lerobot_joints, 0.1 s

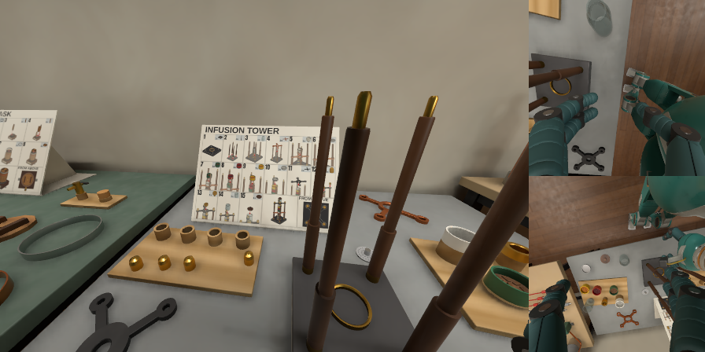R joints 20 124 19 127 -45 92 137, 250 -303 1164, 0 -1 -100, 0 100 -1, 126, tips 0 -75 146, 12 74 147, -12 74 147. L joints 105 12 -80 108 -88 82 -51, 235 -122 945, 0 0 -100, -98 -21 0, 52, tips 0 35 146, 12 -34 147, -12 -34 147. Torso joints 482. Base. Head 15 23. Camera 197 25 1074, 89 24 -39, 27 -96 0
{"right_j1.pos": 20.3, "right_j2.pos": 124.1, "right_j3.pos": 19.5, "right_j4.pos": 127.3, "right_j5.pos": -44.5, "right_j6.pos": 91.7, "right_j7.pos": 136.6, "right_grip.pos": 100, "right_thumb_x.pos": 0.0, "right_thumb_y.pos": -74.9, "right_thumb_z.pos": 145.6, "right_index_x.pos": 11.5, "right_index_y.pos": 73.7, "right_index_z.pos": 146.7, "right_middle_x.pos": -11.5, "right_middle_y.pos": 73.7, "right_middle_z.pos": 146.7, "left_j1.pos": 104.8, "left_j2.pos": 12.1, "left_j3.pos": -79.6, "left_j4.pos": 108.3, "left_j5.pos": -88.4, "left_j6.pos": 81.7, "left_j7.pos": -50.9, "left_grip.pos": 41, "left_thumb_x.pos": 0.0, "left_thumb_y.pos": 34.7, "left_thumb_z.pos": 145.6, "left_index_x.pos": 11.5, "left_index_y.pos": -34.2, "left_index_z.pos": 146.6, "left_middle_x.pos": -11.5, "left_middle_y.pos": -34.3, "left_middle_z.pos": 146.6, "t1.pos": 482.3, "forward.pos": 0.0, "left.pos": 0.0, "turn_left.pos": 0.0, "pan.pos": 15.4, "tilt.pos": 23.0}

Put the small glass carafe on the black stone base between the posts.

{"right_j1.pos": 20.6, "right_j2.pos": 123.7, "right_j3.pos": 19.3, "right_j4.pos": 127.4, "right_j5.pos": -44.7, "right_j6.pos": 92.0, "right_j7.pos": 136.7, "right_grip.pos": 100, "right_thumb_x.pos": 0.0, "right_thumb_y.pos": -74.9, "right_thumb_z.pos": 145.6, "right_index_x.pos": 11.5, "right_index_y.pos": 73.6, "right_index_z.pos": 146.8, "right_middle_x.pos": -11.5, "right_middle_y.pos": 73.6, "right_middle_z.pos": 146.8, "left_j1.pos": 104.8, "left_j2.pos": 12.0, "left_j3.pos": -79.5, "left_j4.pos": 108.2, "left_j5.pos": -88.3, "left_j6.pos": 81.8, "left_j7.pos": -50.9, "left_grip.pos": 41, "left_thumb_x.pos": 0.0, "left_thumb_y.pos": 34.5, "left_thumb_z.pos": 145.6, "left_index_x.pos": 11.5, "left_index_y.pos": -34.3, "left_index_z.pos": 146.6, "left_middle_x.pos": -11.5, "left_middle_y.pos": -34.5, "left_middle_z.pos": 146.9, "t1.pos": 482.3, "forward.pos": -0.5, "left.pos": -2.1, "turn_left.pos": 0.3, "pan.pos": 15.3, "tilt.pos": 23.0}
